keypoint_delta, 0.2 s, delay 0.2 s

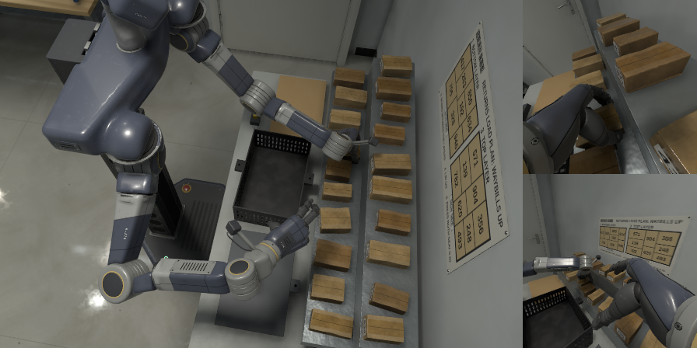R 79 959 401, 12 71 70, 86 -42 28, 96, tips 15 -12 123, 23 106 124, 6 106 125, -10 40 66, -21 39 60. L 331 1200 741, 38 92 -5, -12 -1 -99, 56, tips 15 -11 124, 23 -82 125, 7 -82 125, -10 -40 60, -21 -40 54. Base. Camera 1312, 0 88 47, 100 0 0

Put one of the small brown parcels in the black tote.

R499500506514502498497497501t500508502i500493501m500495500r500500500l500500500 L491469502501498510499500480t501486498i499507499m500508498r500499497l500499498 B500500500
